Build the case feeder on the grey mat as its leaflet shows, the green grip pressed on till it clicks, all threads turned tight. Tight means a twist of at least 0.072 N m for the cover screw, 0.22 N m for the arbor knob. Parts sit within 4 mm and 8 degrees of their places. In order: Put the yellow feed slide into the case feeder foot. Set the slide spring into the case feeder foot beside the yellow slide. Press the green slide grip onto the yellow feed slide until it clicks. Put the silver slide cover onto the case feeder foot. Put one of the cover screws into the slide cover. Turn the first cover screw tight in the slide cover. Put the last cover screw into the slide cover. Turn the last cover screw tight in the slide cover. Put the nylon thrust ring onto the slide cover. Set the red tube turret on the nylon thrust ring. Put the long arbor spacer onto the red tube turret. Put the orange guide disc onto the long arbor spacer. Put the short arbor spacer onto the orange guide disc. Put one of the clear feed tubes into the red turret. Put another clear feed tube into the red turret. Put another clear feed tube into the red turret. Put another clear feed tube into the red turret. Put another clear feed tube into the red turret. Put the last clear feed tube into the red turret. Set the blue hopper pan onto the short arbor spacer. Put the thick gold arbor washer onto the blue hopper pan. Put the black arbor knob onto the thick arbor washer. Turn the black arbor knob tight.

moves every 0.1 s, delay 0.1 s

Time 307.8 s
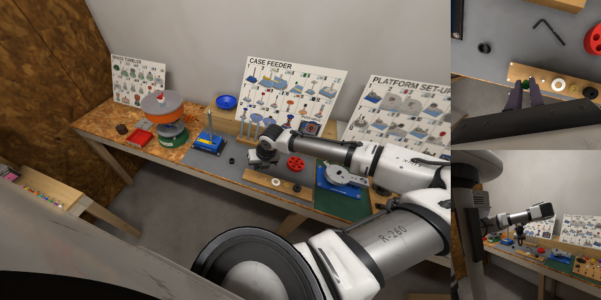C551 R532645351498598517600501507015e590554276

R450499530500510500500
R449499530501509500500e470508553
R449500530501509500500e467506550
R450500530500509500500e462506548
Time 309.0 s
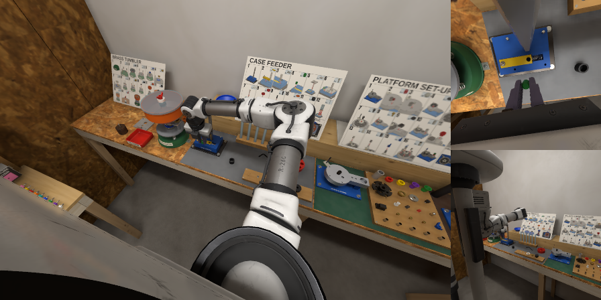C551 R468645391506599516594500466015e537565333

R485506535500504500500
R497510526
R503508514501500500500
R503503506
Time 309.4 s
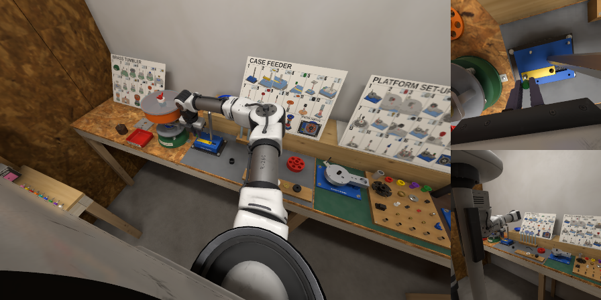C551 R464648402507599515593499463015e527570336

hold
hold
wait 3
R499504500
R499508500
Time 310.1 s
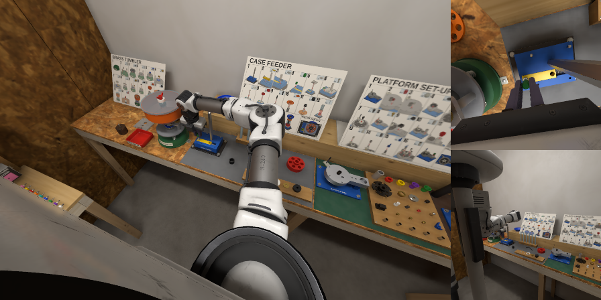C551 R465648403507598516593500463015e527570336

R499509500
R500507501
R500506500
R500505500
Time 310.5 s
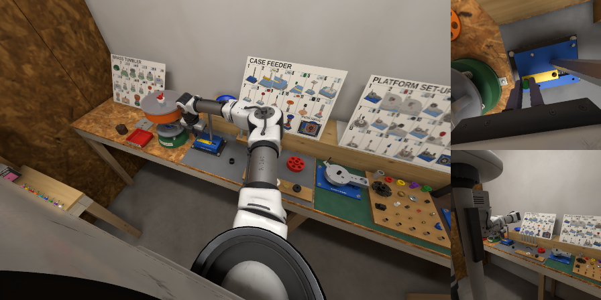C551 R464651403507599516593500463015e527572336

hold
hold
hold
R500504500
R500507500e498500501
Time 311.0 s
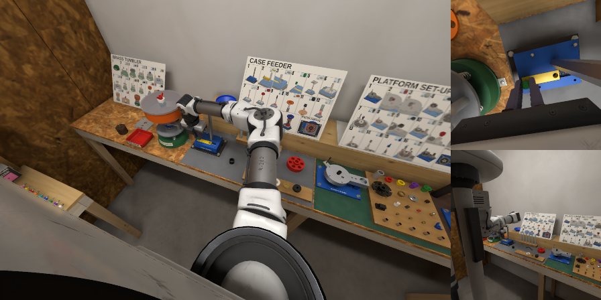C551 R464652403507598516593500463015e527573336

R500509500
R500509500
R500509500
hold
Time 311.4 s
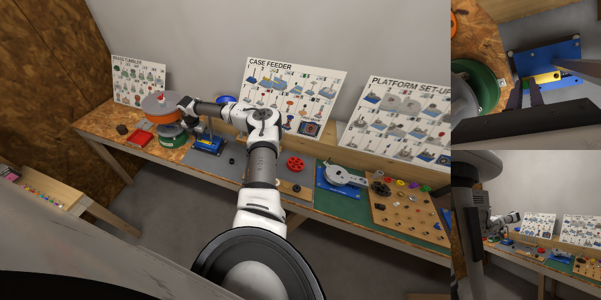C550 R464654403507598516593500463015e526573337

R500506500
R500503500
R500501500
R500500500
R500499500
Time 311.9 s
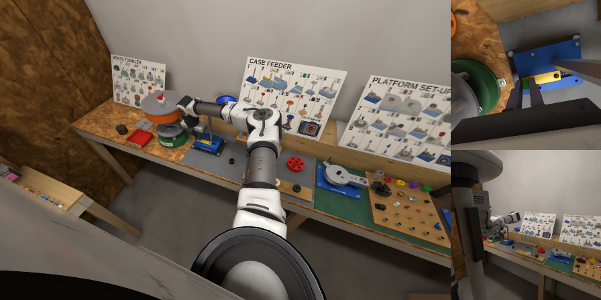C551 R464654403507599516593500463015e526573336

hold
hold
R500500500500500500513
hold
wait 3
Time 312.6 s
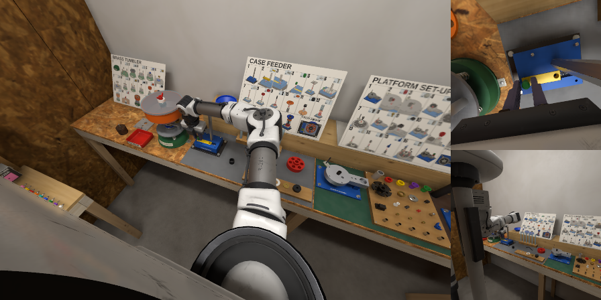C551 R464654403507599516593500463028e526573336

hold
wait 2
R499490498
R499480494500500500503
R502477485e511482497
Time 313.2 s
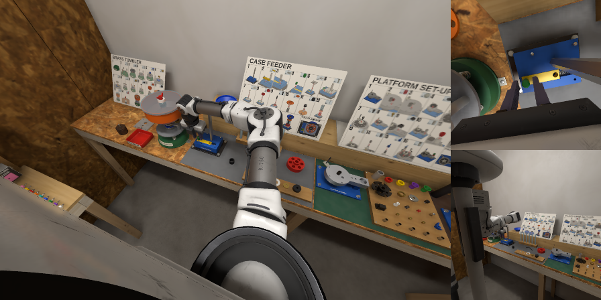C551 R464651402507599516593500463028e527573336

R505483474500500500506
R509492462500501499500
R511498455501501499503
R513501451e530487487
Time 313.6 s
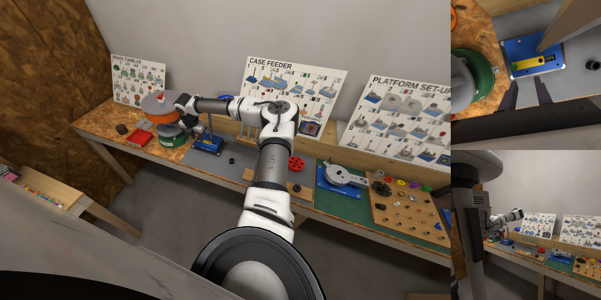C551 R467645390507598517593499462037e534566334

R513501451500501500503e527487487
R513502452e525490487
R512502454e521492488
R509502462500500500500
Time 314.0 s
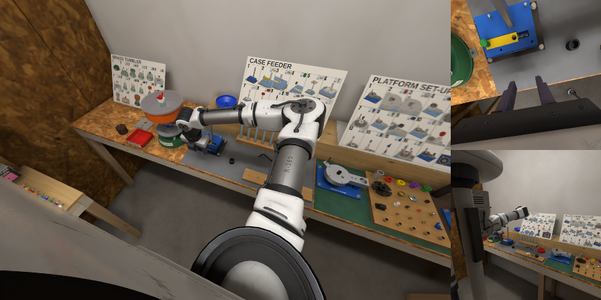C551 R473645368508598517592499462040e548560327

R506501472
R503501485
R502500495499501500503
hold
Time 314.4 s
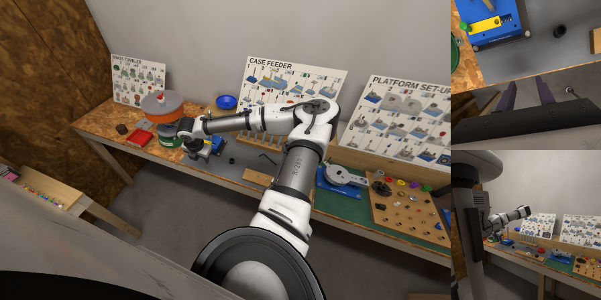C551 R474646360508598518592500462040e551559325

R500500500500500500500
hold
R500501500500500500503
hold
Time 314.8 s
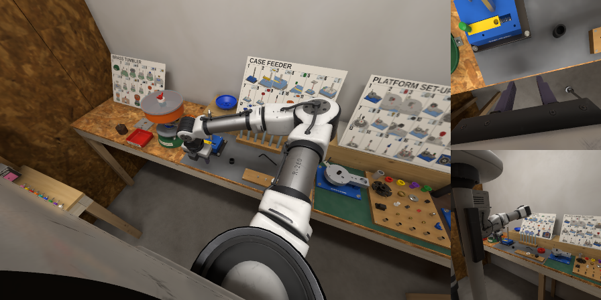C551 R474646360508598518592500461043e551559325

R499500500
hold
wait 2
B500501500
B500504501
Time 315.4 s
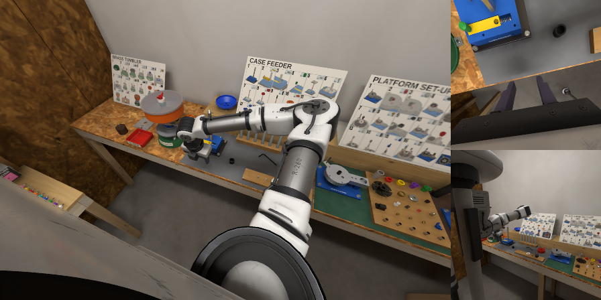C551 R474646360508598518592500461043e551559325

B501510502
B501517503
B501523503
B501527504
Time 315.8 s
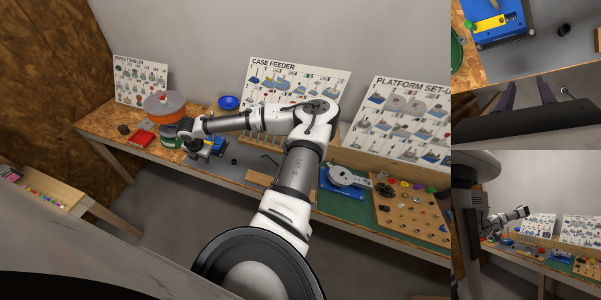C551 R474645360508598518592500461043e550559326

R500500500 B501531505
B501535506
B501539507
B502541507
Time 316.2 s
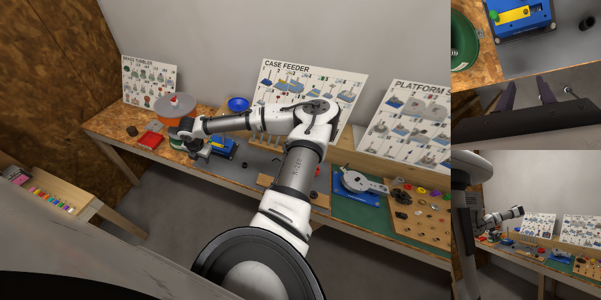C550 R474645360508598518592500461043e551559325

B502543507
B502544507
B501545508
B501544508
